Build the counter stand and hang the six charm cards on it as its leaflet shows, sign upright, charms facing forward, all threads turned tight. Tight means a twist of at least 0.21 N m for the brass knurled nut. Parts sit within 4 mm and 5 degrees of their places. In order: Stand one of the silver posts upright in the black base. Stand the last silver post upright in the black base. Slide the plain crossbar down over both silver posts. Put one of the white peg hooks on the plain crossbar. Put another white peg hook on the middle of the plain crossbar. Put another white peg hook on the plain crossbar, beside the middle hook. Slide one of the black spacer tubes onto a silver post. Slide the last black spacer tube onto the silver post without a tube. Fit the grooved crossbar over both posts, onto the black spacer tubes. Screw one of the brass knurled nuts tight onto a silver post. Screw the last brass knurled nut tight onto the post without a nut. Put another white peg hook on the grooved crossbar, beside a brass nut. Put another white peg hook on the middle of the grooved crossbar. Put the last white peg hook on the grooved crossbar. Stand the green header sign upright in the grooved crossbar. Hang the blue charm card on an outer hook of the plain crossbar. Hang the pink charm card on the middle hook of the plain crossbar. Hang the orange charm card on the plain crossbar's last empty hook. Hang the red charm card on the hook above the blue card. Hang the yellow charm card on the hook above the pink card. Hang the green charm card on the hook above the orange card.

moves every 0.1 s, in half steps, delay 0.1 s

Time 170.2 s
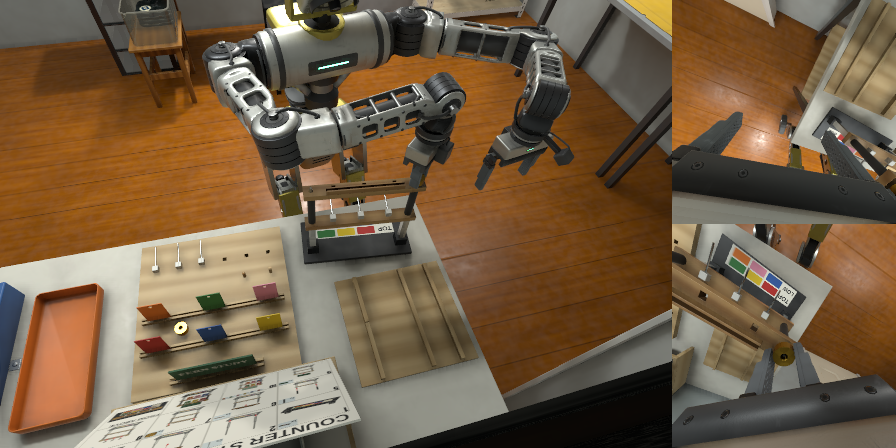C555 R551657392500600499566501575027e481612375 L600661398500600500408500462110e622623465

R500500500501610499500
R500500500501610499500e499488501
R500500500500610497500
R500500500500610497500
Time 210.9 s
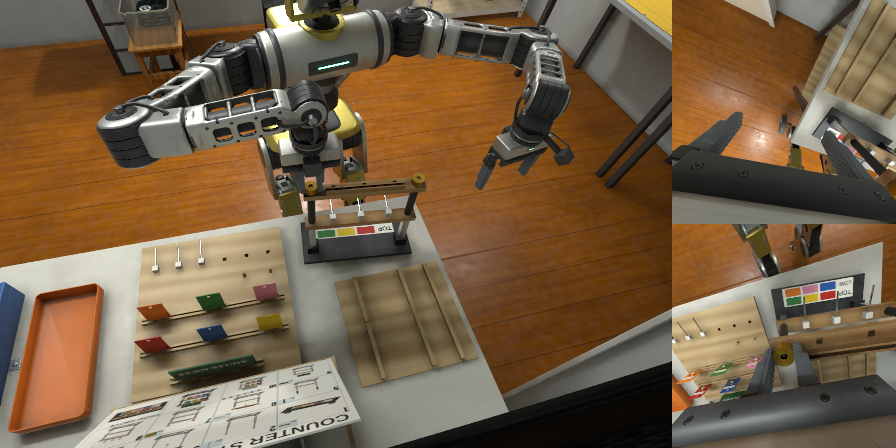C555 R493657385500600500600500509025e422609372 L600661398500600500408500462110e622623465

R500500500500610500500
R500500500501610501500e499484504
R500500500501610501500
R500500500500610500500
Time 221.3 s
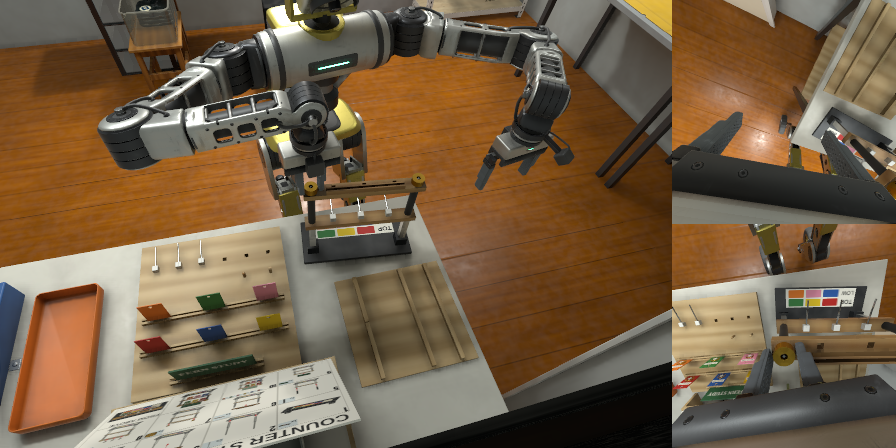C555 R492657385500600500591500542032e422610372 L600661397500600500408500462110e622623465

R500500500500392500500
R500500500500394500500e501508499
R500500500500400500500
R500500500500436500500
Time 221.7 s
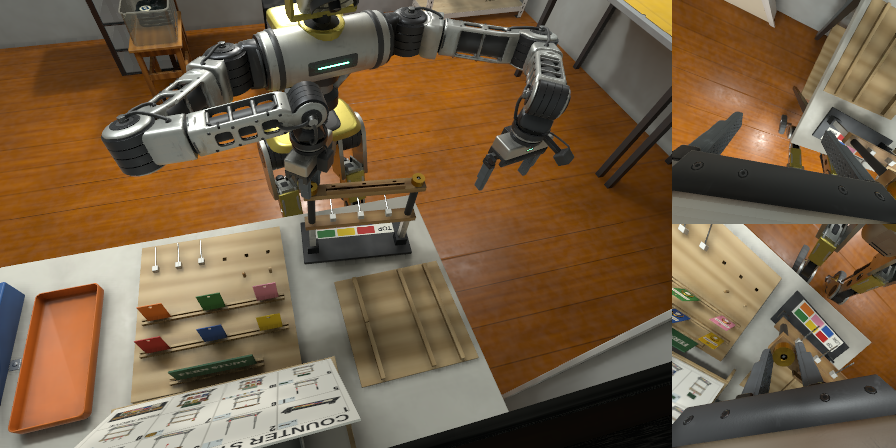C555 R492657385500600500534500594032e422613371 L600661398500600500408500462110e622623465

hold
hold
R500500500500500500500
hold
R500500500500508500468
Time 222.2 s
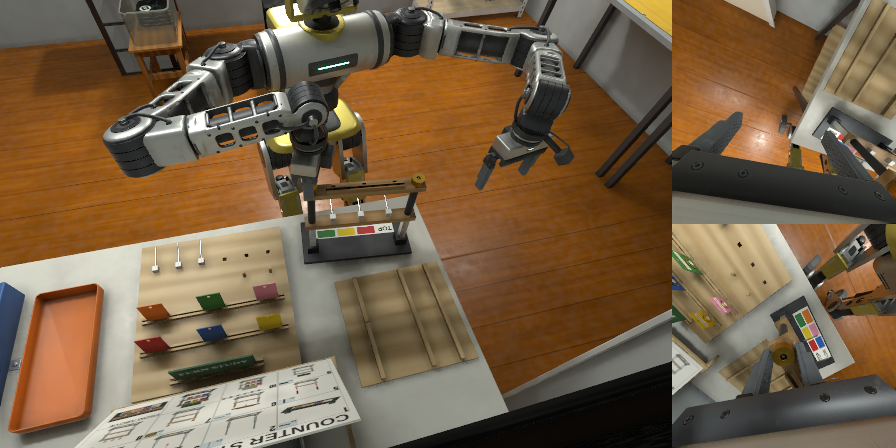C555 R492657385500600500516500599032e423614371 L600661398500600500408500462110e622623465

R500500500500542500500
R500500500500580500500
R500500500500600500500e497486503
R500500500500598500500
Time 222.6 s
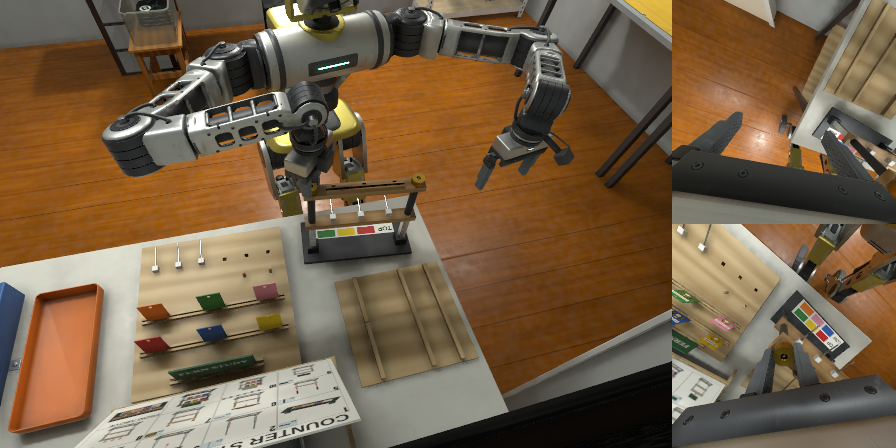C555 R492657385500600500553500585026e423613371 L600661398500600500408500462110e622623464

R500500500500576500500
R500500500500550500500
R500500500500536500500
R500500500500534500500e500490503
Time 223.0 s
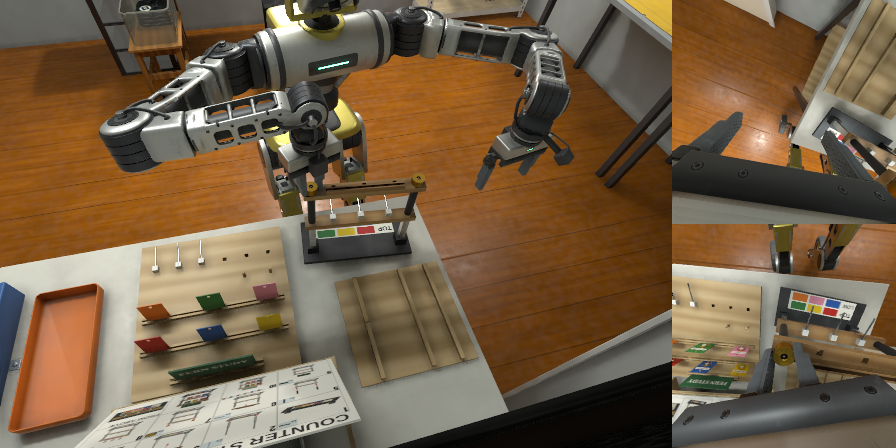C555 R493657385500600500587500549026e422611371 L600661398500600500408500462110e622623465

R500500500500534500500
R500500500500538500500
R500500500500562500500
R500500500500582500500
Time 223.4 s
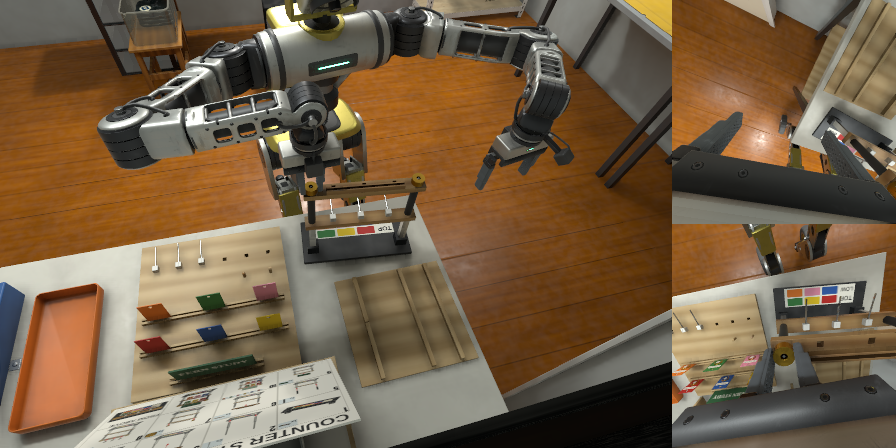C555 R493657385500600500598500522026e422610372 L600661398500600500408500462110e622623465

R500500500500572500500e499484504
R500500500500550500500
R500500500500538500500
R500500500500534500500
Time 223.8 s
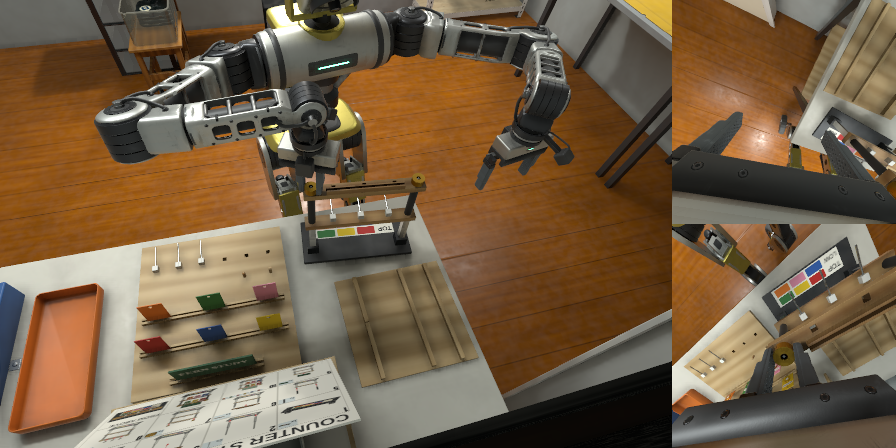C555 R493657385500600500597500475026e422607372 L600661398500600500408500462110e622623465

R500500500500532500500
R500500500500538500500
R500500500501562501500
R500500500501582501500
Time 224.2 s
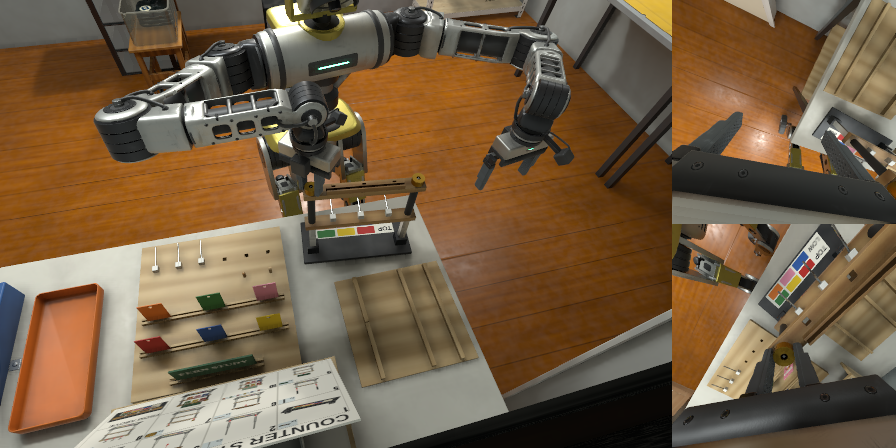C555 R493657384500600500586500448026e422607373 L600661398500600500408500462110e622623465

R499500501500572500500e499486504
R499500501500550500500
R500500500500536500500
R500500500500534500500
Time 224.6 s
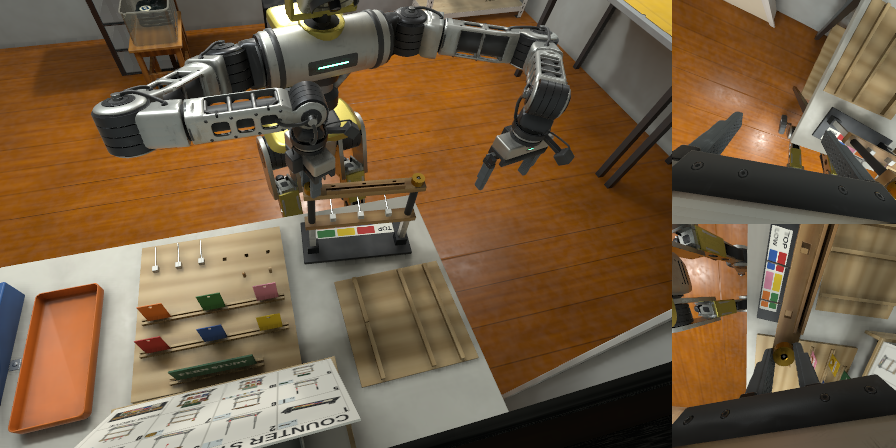C555 R492657385500600499553500415026e421605373 L600661398500600500408500462110e622623465

R500500500500534500500
R500500500500538500500
R500500500500562500500
R500500500500588500500e500484506
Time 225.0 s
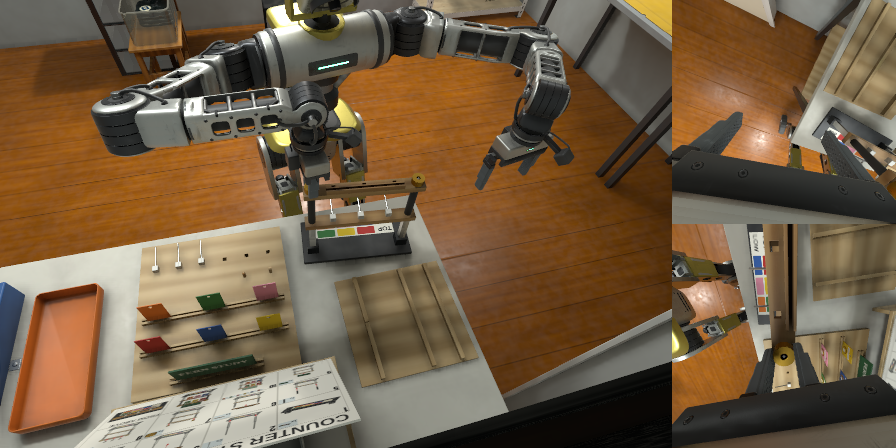C555 R493657385500600500526500403026e421604373 L600661398500600500408500462110e622623465

R500500500500600500500
R500500500500598500500
R500500500500574500500
R500500500500550500500
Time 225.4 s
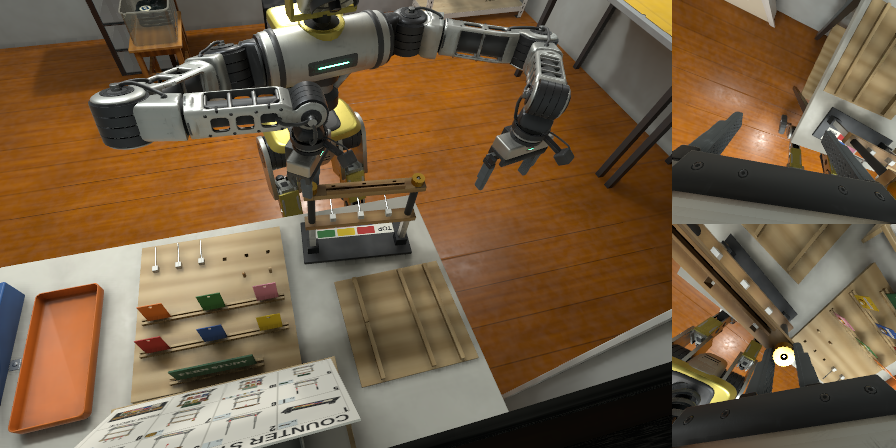C555 R493657384500600500458499409026e421601374 L600661398500600500408500462110e622623465

R500500500500538500500e499488504
R500500500500534500500
R499500501500532500500
R500500500500532500500
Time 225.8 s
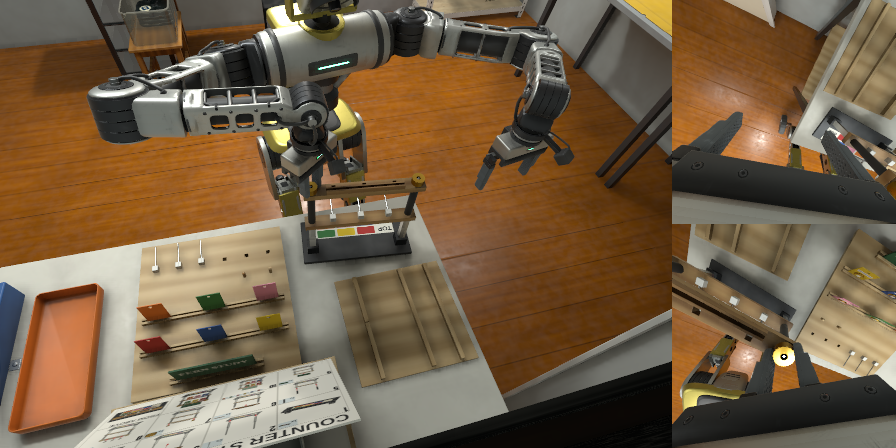C555 R492657384500600500434499425026e421599375 L600661398500600500408500462110e622623465

R500500500501524501500
R500500500500516500500
R500500500500512500500
R500500500500512500500
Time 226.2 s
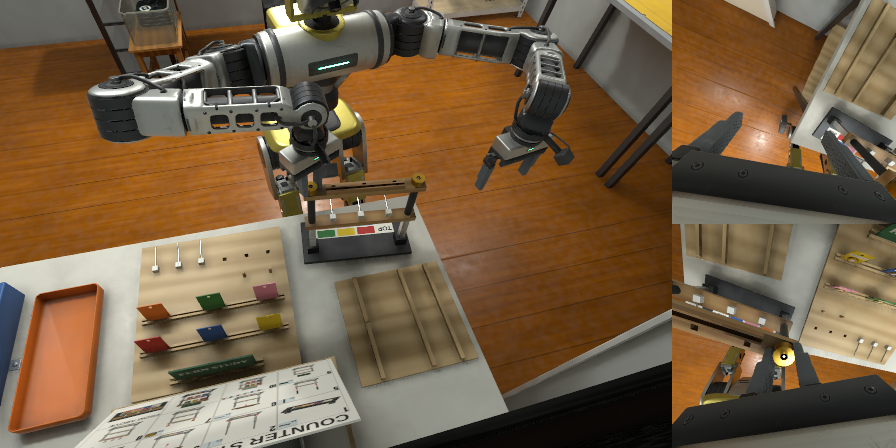C555 R492657385499600500423499437026e421599375 L600661398500600500408500462110e622623465

R500500500500512500500
R500500500500512500500
R500500500500520500500
R500500500500528500500
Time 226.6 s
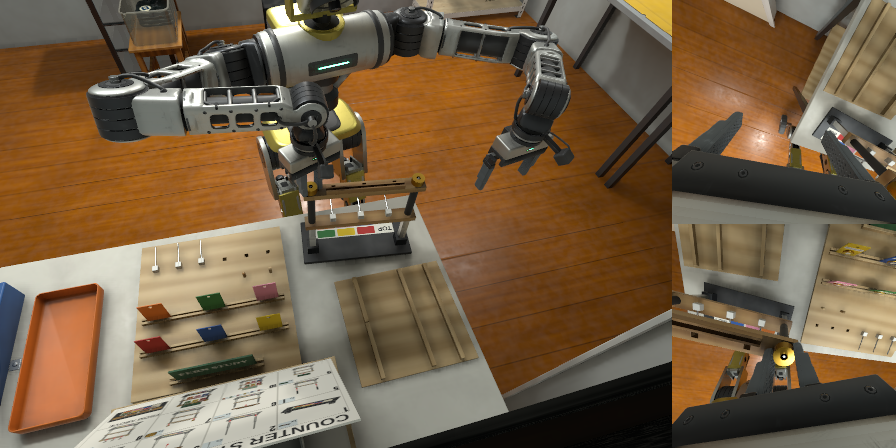C555 R492657385499600500417499444026e421599375 L600661398500600500408500462110e622623465

R500500500500524500500
R500500500500516500500
R500500500500512500500
R500500500500510500500
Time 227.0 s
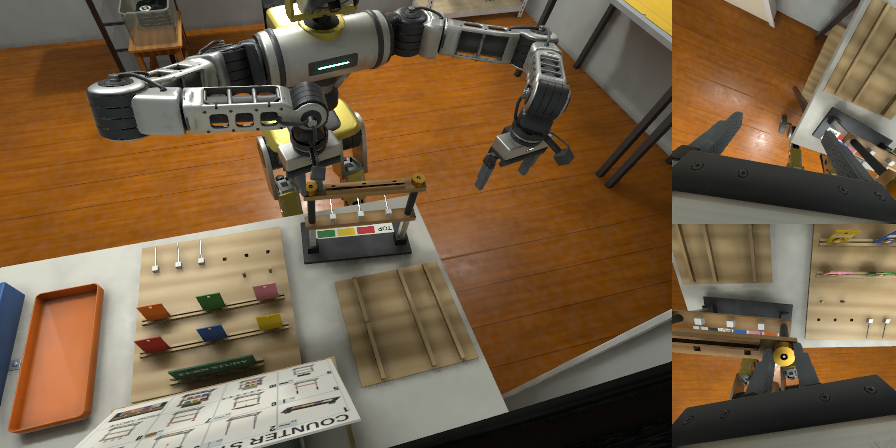C555 R492657385499600500409500458026e421598375 L600661398500600500408500462110e622623465

R500500500500510500500
R500500500500512500500
R500500500500522500500e499490504
R500500500500528500500
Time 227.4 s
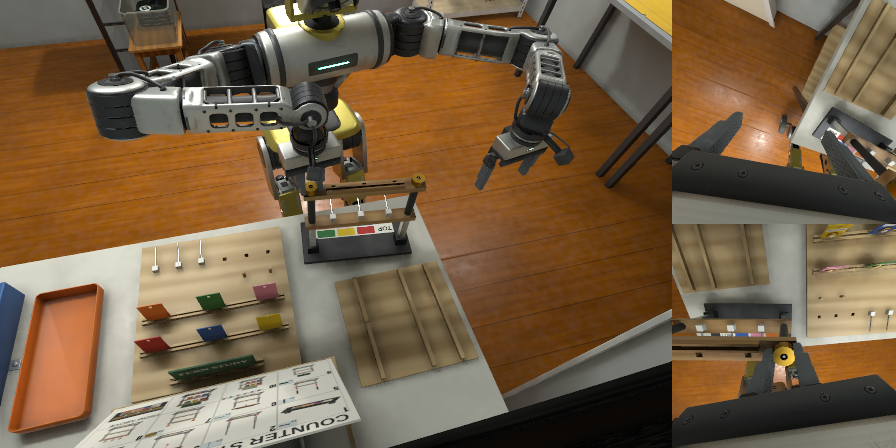C555 R492657384500600500406500467026e421598376 L600661398500600500408500462110e622623465

R501500501500524500500
R501500501500516500500
R500500500500512500500
R500500500500512500500
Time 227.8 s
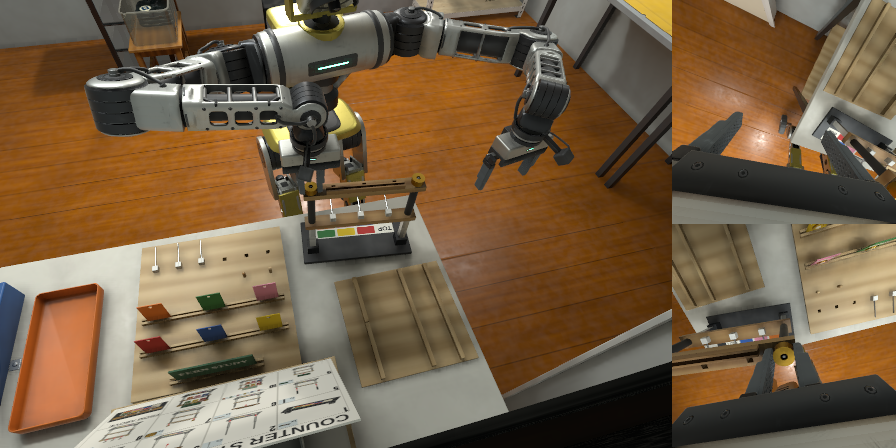C555 R492657385500600500402500482026e421597376 L600661398500600500408500462110e622623465

R500500500500512500500
R500500500500512500500
R501500501500512500500
R501500501500510500500
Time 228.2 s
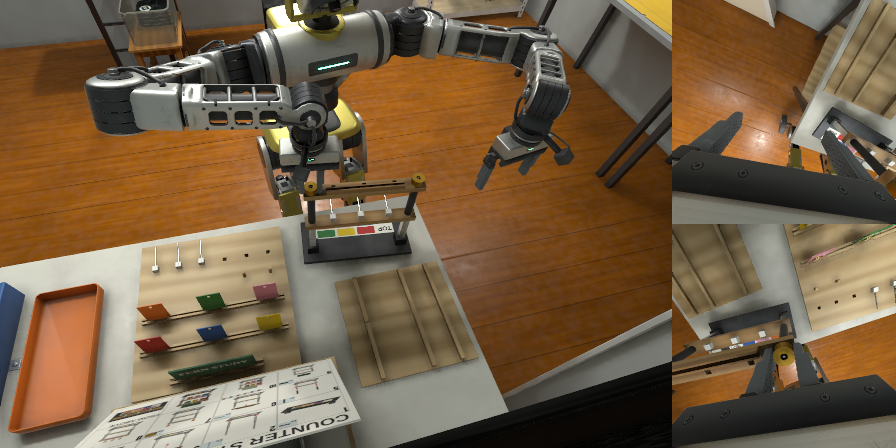C555 R492657385500600500400500491026e421596376 L600661398500600500408500462110e622623465

R500500500500510500500
R500500500500512500500
R500500500500512500500
R500500500500514500500
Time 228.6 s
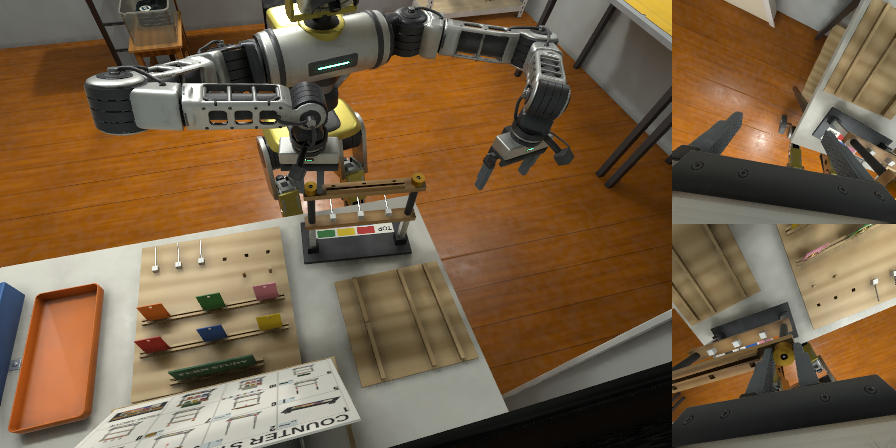C555 R492657385500600500400500499026e421596376 L600661398500600500408500462110e622623465

R501500501500522500500
R501500501500530500500
R500500500500534500500
R500500500500534500500e503488506
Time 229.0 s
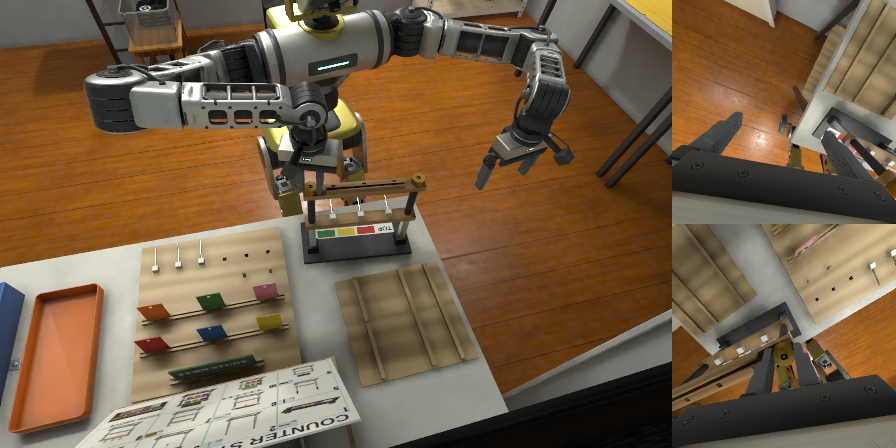C555 R492657385500600500401500516026e421596377 L600661398500600500408500462110e622623465

R501500501500534500500
R501500501500534500500
R500500500500526500500
R500500500500488500500
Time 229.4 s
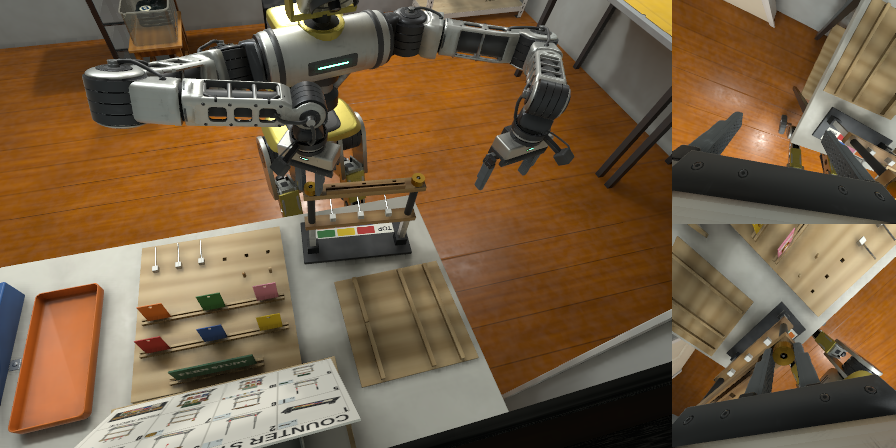C555 R492657385500600500408500539027e421594377 L600661398500600500408500462110e622623465

hold
hold
hold
hold
R500500500500514500500
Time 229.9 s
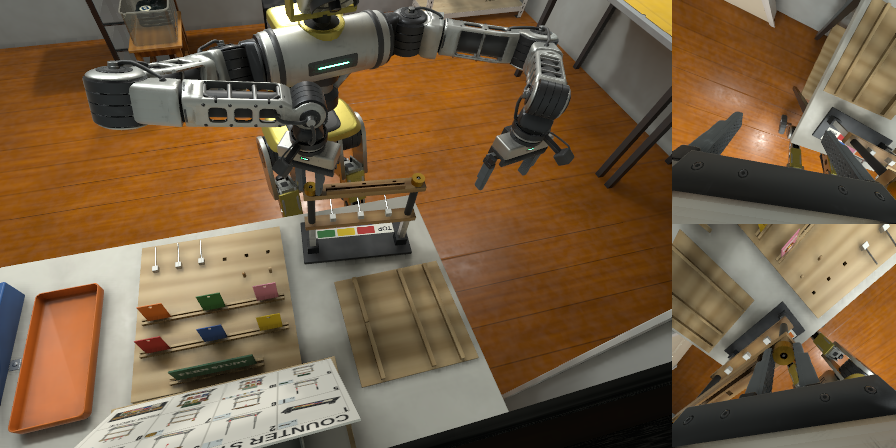C555 R492657385500600500405500532027e421594377 L600661398500600500408500462110e622623465

R500500500500528500500
R499500499500536500500
R499500499500538500500
R500500500500538500500
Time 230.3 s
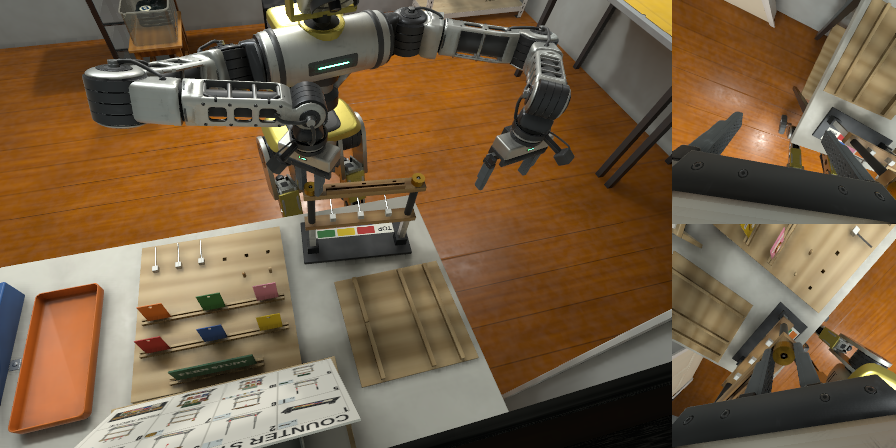C555 R492657385500600500413500549028e421594377 L600661398500600500408500462110e622623465

R500500500500536500500e503486506
R500500500500536500500
R500500500500536500500
R500500500500534500500
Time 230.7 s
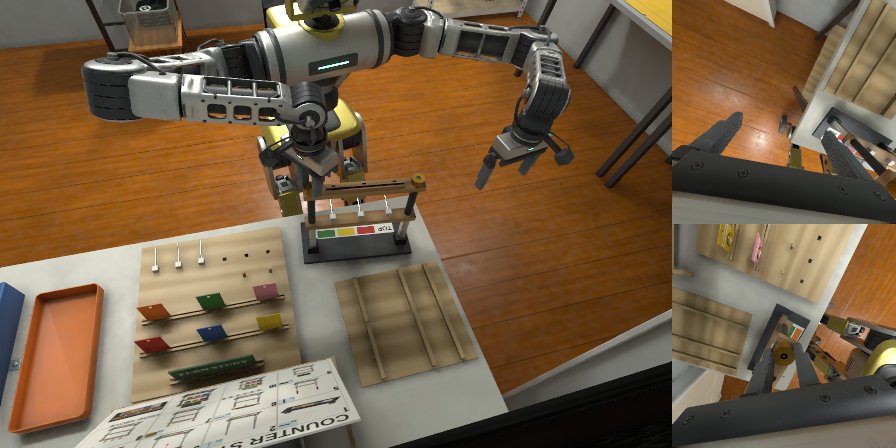C555 R492657385500600500430500571026e421592378 L600661398500600500408500462110e622623465

R500500500500532500500
R500500500500520500500
hold
hold
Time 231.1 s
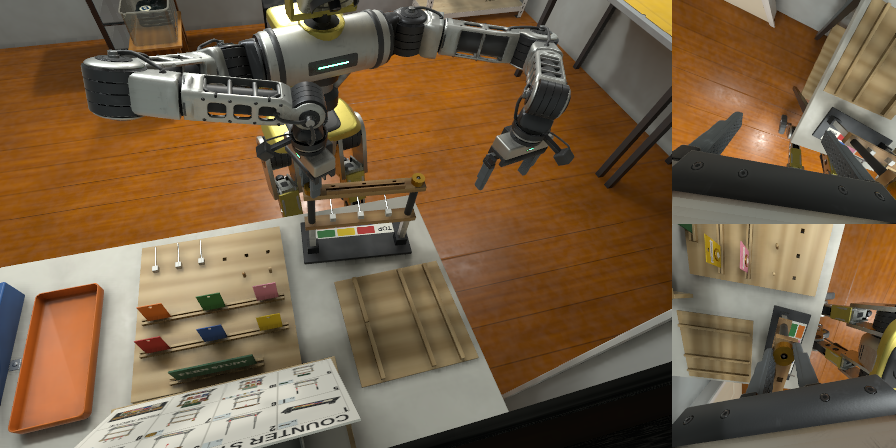C555 R492657385500600500443500582025e421591379 L600661398500600500408500462110e622623465

hold
hold
R500500500500502500510
R500500500500502500508
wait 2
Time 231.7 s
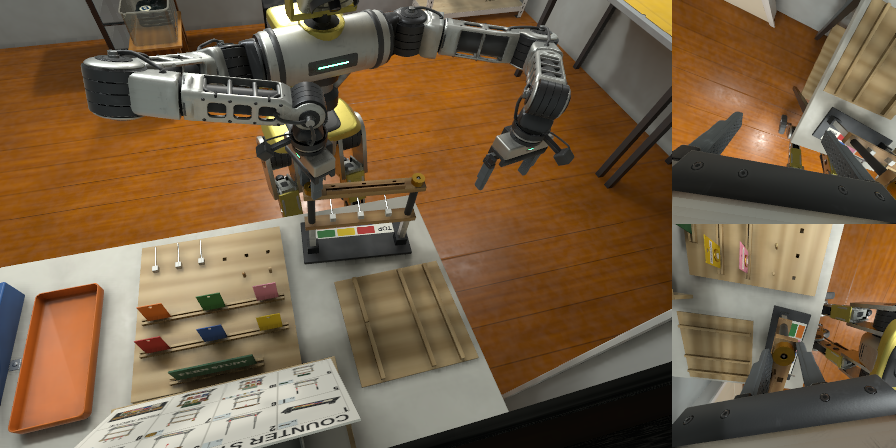C555 R492657385500600500444500583033e421591379 L600661398500600500408500462110e622623465

hold
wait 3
R500486500
R499472499500498500500
R493470499500494500500
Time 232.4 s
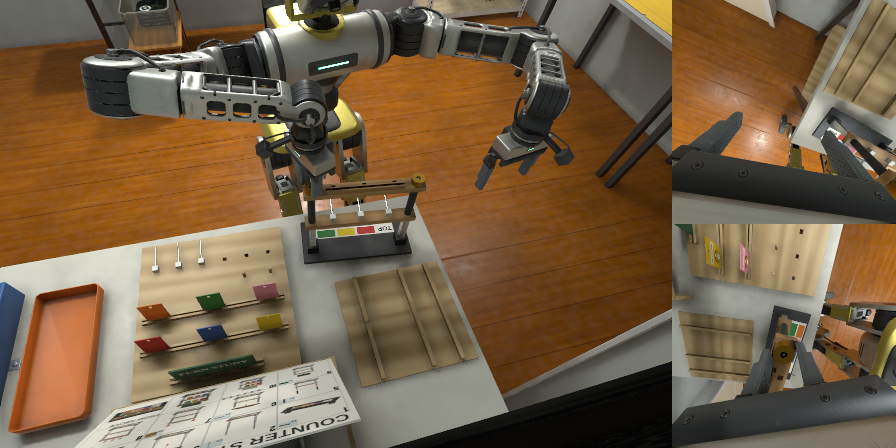C555 R492655385500600500444500583033e421590379 L600661398500600500408500462110e622623465

R481478494499486501500
R457490482499474501500
R431502469499462501500
R415522463497456500500e418548528
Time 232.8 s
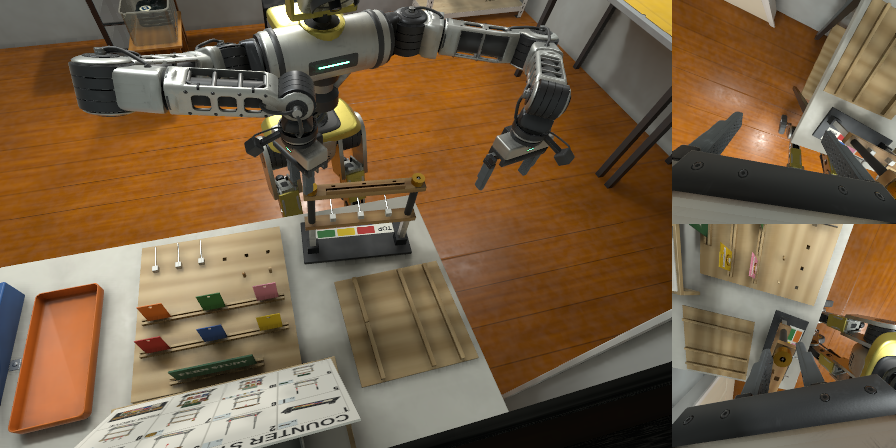C555 R486651382500600499433500574033e416591381 L600661398500600500408500462110e622623465

R411542464496456502500
R416558467496456502500
R421568471497458503500
R424572476497460503500
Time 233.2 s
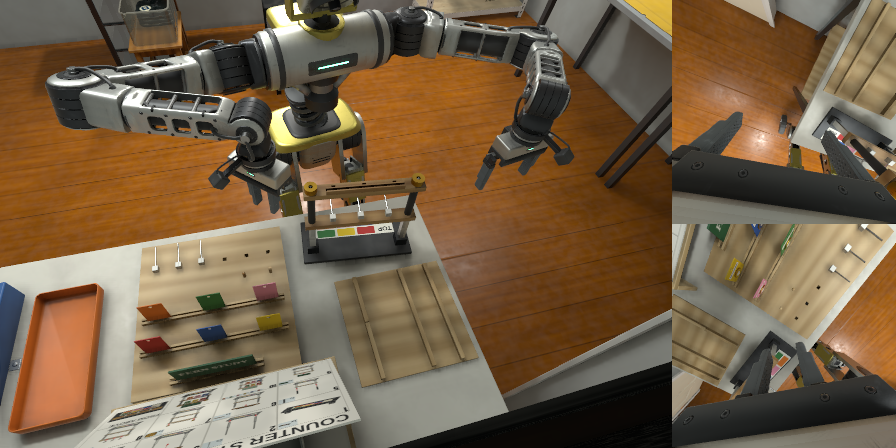C555 R467661374500600497412502548033e398604388 L600661398500600500408500462110e622623465

R424576482496462502500
R426578489496462502500
R425576493497464503500
R426576498497466503500
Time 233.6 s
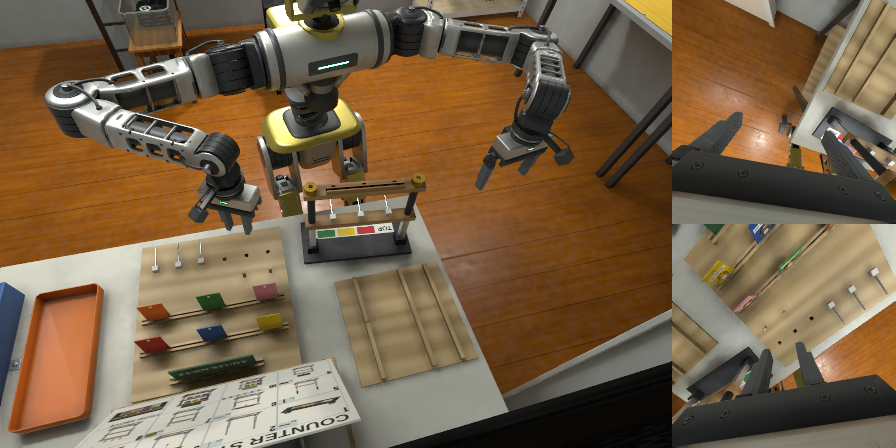C555 R451678371500600494402501522033e385618399 L600661398500600500408500462110e622623465

R424574501496468502500
R421572506497470500500
R421572509497470500500
R424572512497472503500
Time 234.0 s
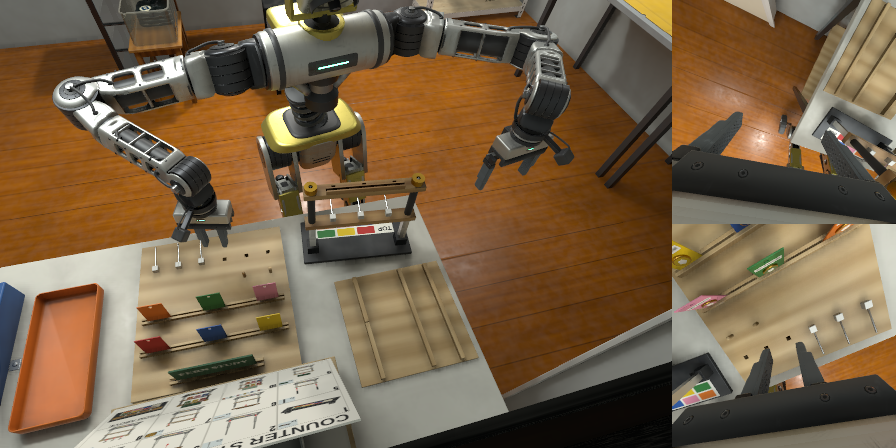C555 R434694372501600493400501499033e377628415 L600661398500600500408500462110e622623465

R431568510497474503500
R452554508499478501500
R475538504499486501500e496490510
R490520502500494500500e499488499
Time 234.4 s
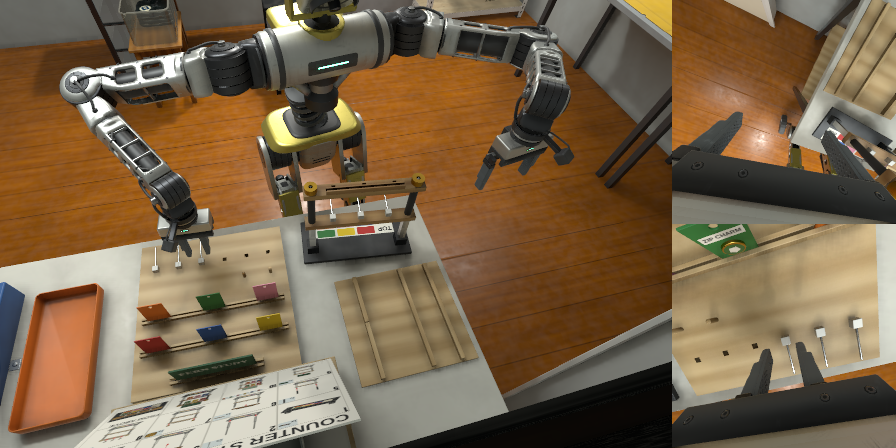C555 R422707374502600492402500481033e374631428 L600661398500600500408500462110e622623465

R499506501500498500500e500492497
hold
hold
hold
hold
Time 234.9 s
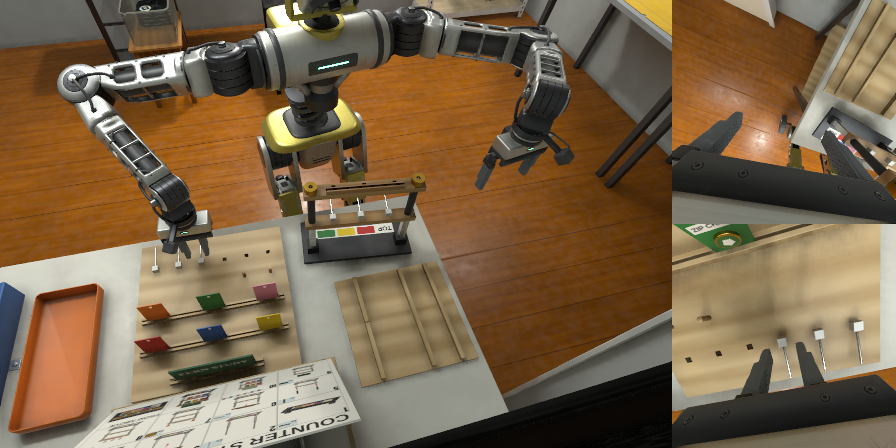C555 R421709374502600491402500479033e374629428 L600661398500600500408500462110e622623465

hold
R503516497
R503530494e503486473
R501536496
R501532499
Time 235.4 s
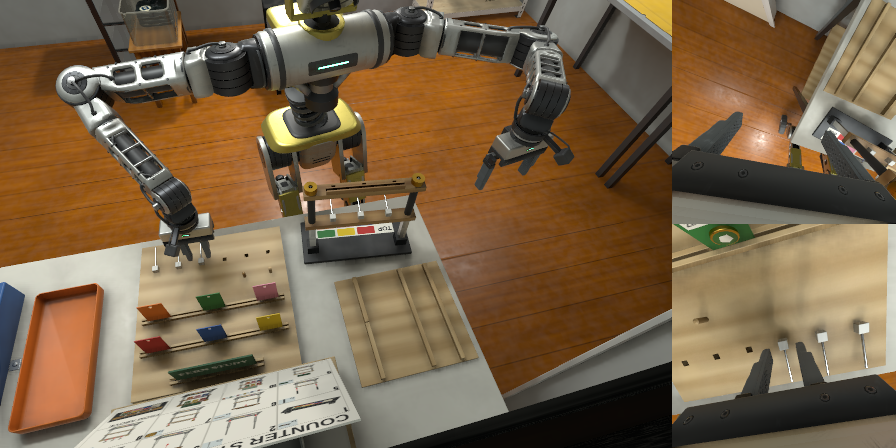C555 R422712373502600491402500479033e374628425 L600661398500600500408500462110e622623465

R500520500
R500506500
hold
R500500500500500500467
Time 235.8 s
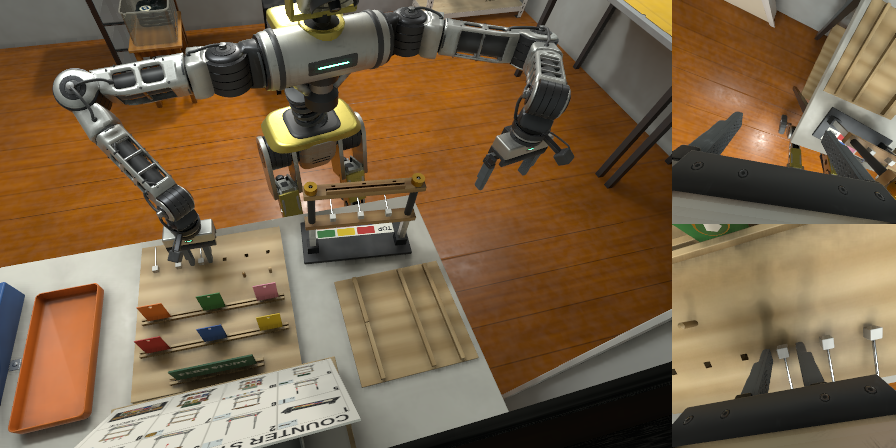C555 R422716373502600491402500479033e375627422 L600661398500600500408500462110e622623465

R500500500
hold
hold
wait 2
R500486500
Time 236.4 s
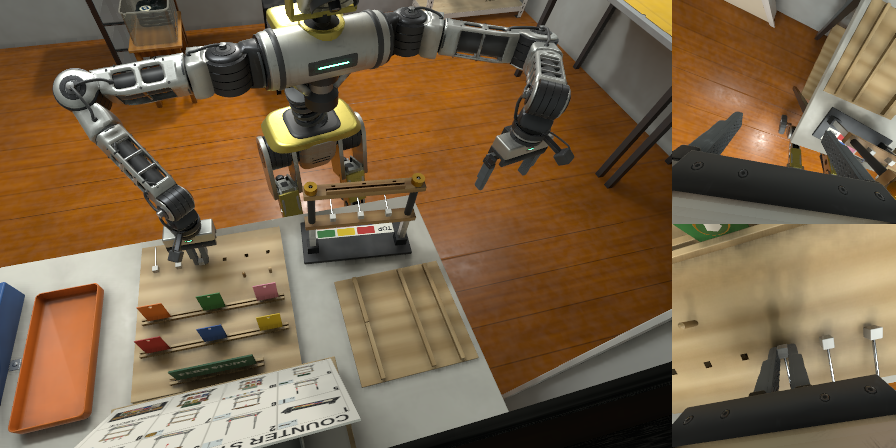C555 R422716373502600491402500479013e375627422 L600661398500600500408500462110e622623465

R501470499
R510460498
R522454496
R543442491
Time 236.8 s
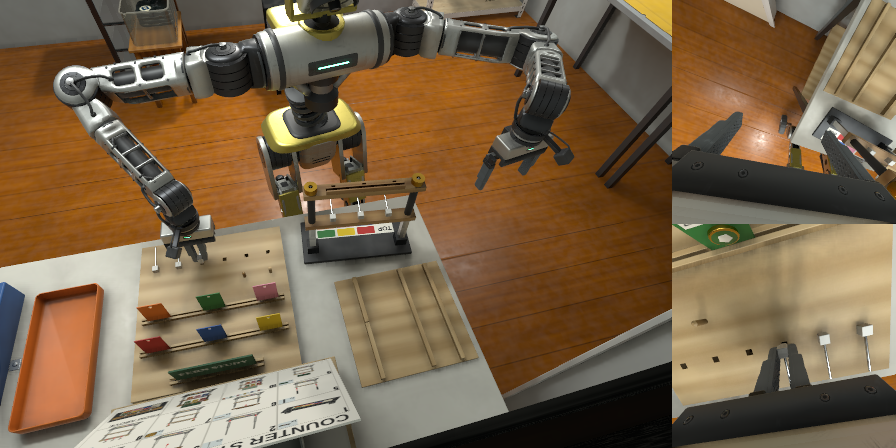C555 R423711373502600491402500479013e374627424 L600661398500600500408500462110e622623465

R563432487500502500500
R574426487
R577424490
R578424492
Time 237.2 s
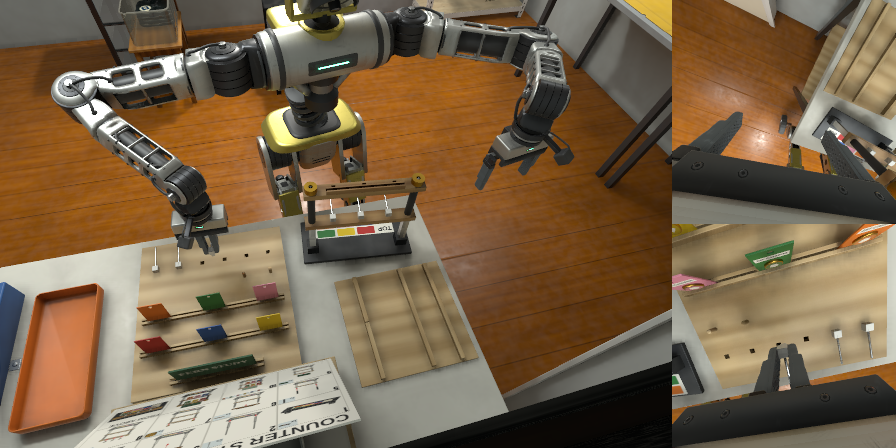C555 R435697371501600491402499480013e376627416 L600661398500600500408500462110e622623465

R578426492501502499500
R578426495
R578426498500502500500
R578426501500502500500
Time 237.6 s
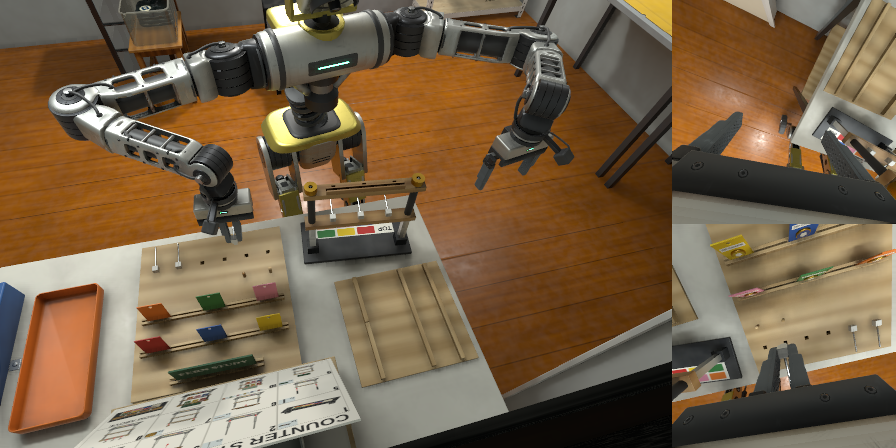C555 R451681369501600491402500481013e384623401 L600661398500600500408500462110e622623465

R579426502e559450435
R581428506501502499500e565448441
R580428511e570450447
R581432515500502500500e576450453
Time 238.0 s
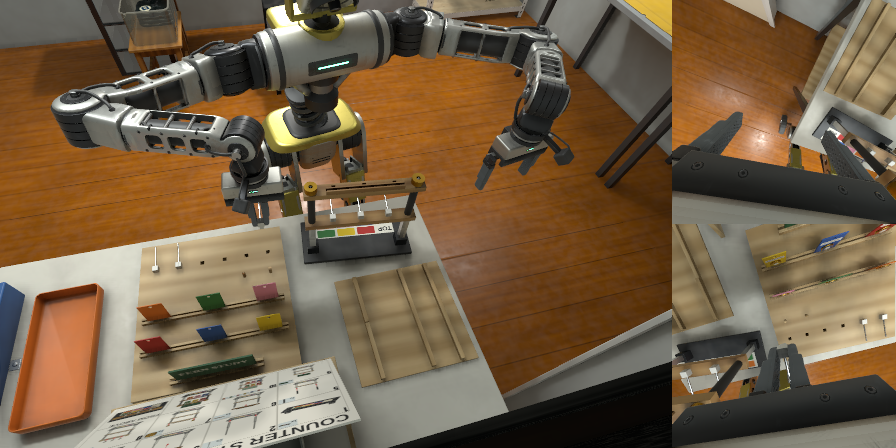C555 R468664370501600491402500483013e397613386 L600661398500600500408500462110e622623465

R583434519500502500500
R586440525500502500500
R588446529501504499500
R591456534
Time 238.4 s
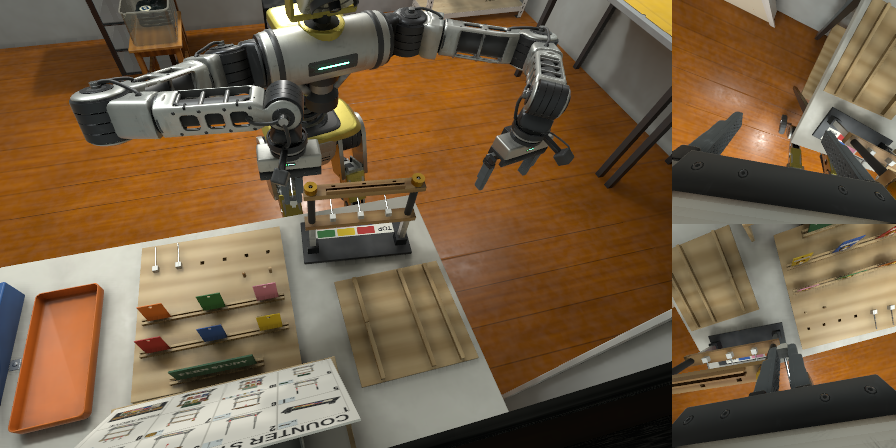C555 R486650374501600491401499484013e414602377 L600661398500600500408500462110e622623464

R594466540499502499500e597456486
R597480542499502499500e602460493
R600494542e603472497
R598510538501502499500e603484500
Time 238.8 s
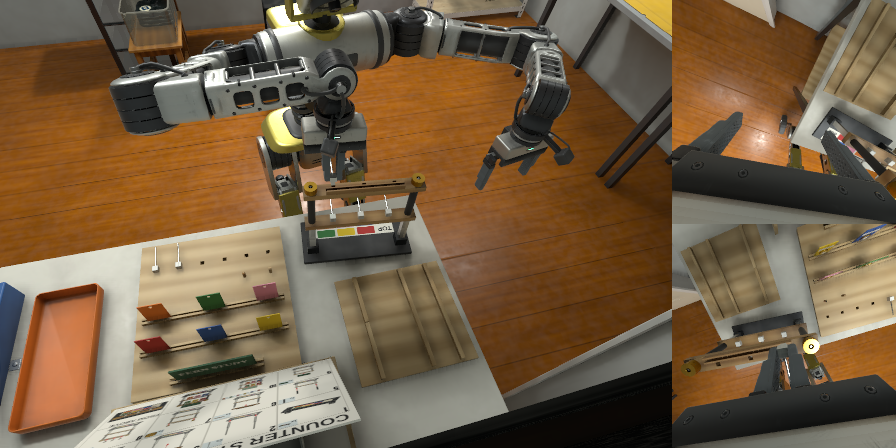C555 R507643382501600491401500486013e435593374 L600661398500600500408500462110e622623464

R598520535
R598530530500502500500
R592536524
R569532514
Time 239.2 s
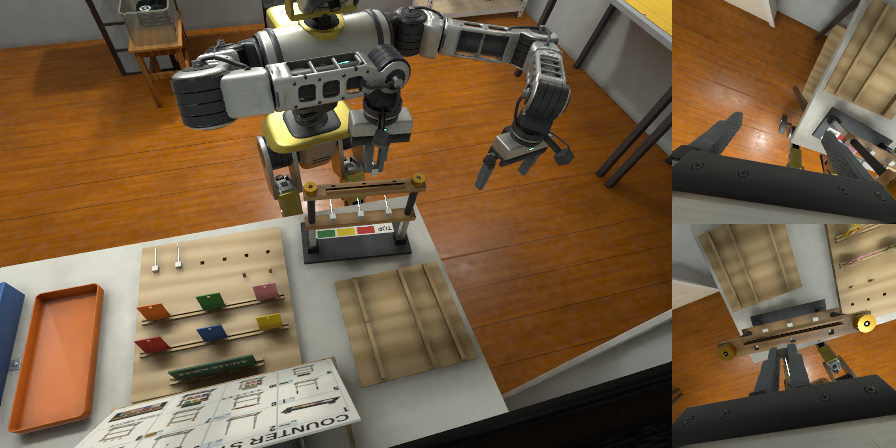C555 R528646390500600492401499488013e458591375 L600661398500600500408500462110e622623465

R543524507
R520514502500500497500
hold
hold
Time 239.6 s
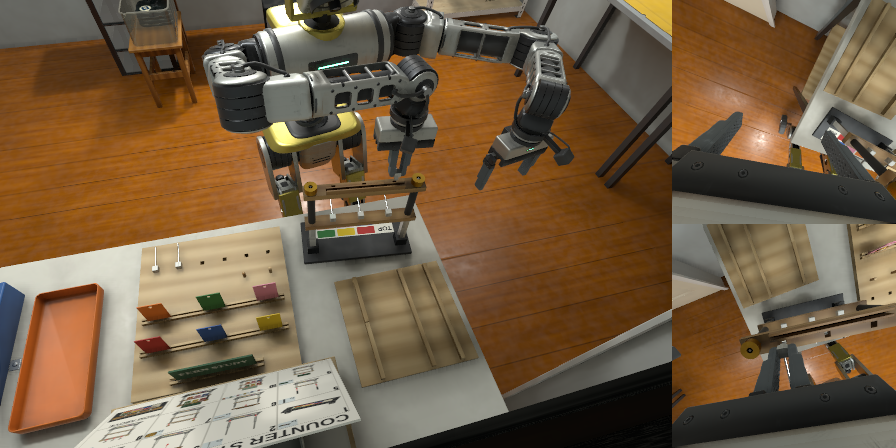C555 R539652392501600492401500488013e469594376 L600661398500600500408500462110e622623465

hold
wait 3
R500502500
R499506501
R497512503
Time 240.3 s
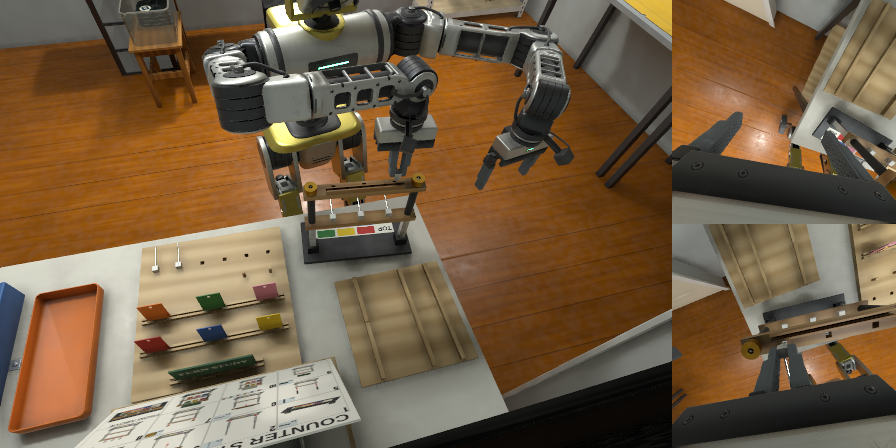C555 R539652392501600491401500488013e469594376 L600661398500600500408500462110e622623465

R499512501
R500512500
R500512500
R499512501
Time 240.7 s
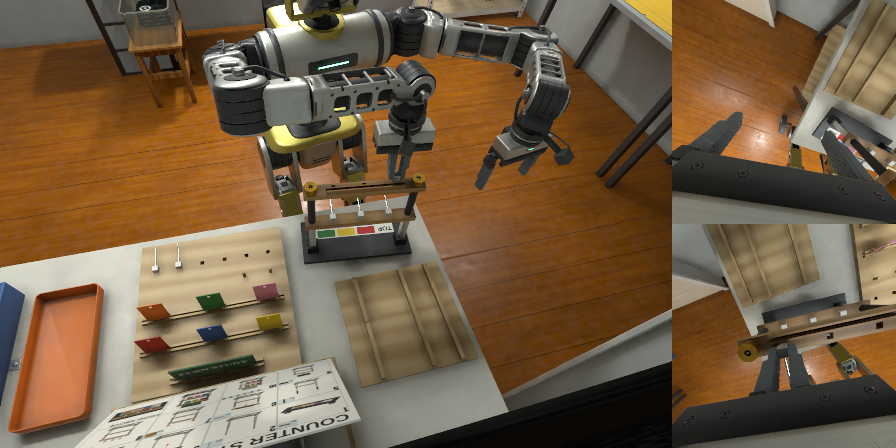C555 R538654392501600491401500488013e469595375 L600661398500600500408500462110e622623465

R500510500
R500510500
R500512500
R500510500
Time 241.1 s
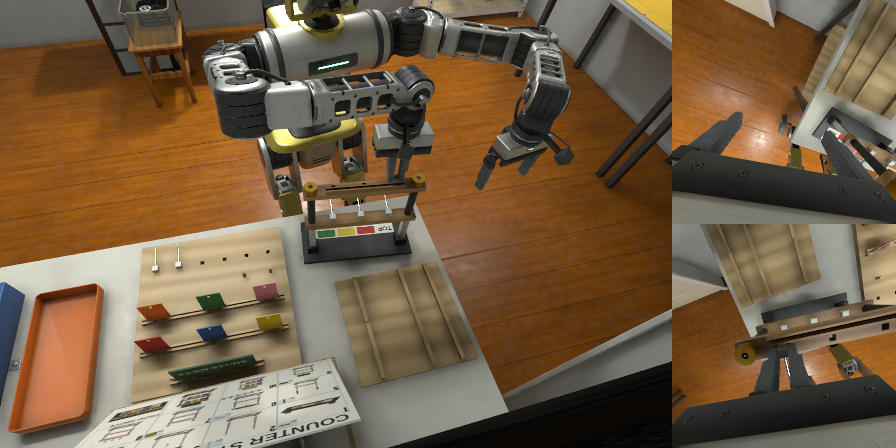C555 R538656392501600491401500488013e469596375 L600661398500600500408500462110e622623465

hold
hold
R500500500
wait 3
R500500500500500500515
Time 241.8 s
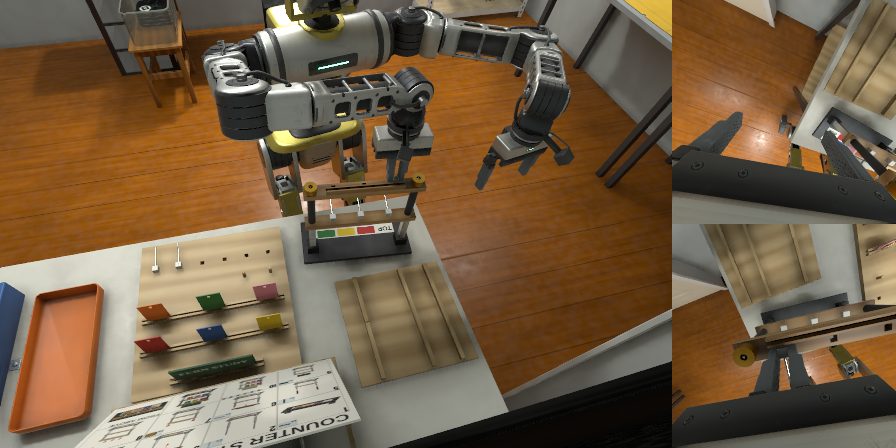C555 R538657392501600491401500488013e469597375 L600661398500600500408500462110e622623465

hold
hold
hold
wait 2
R500486500
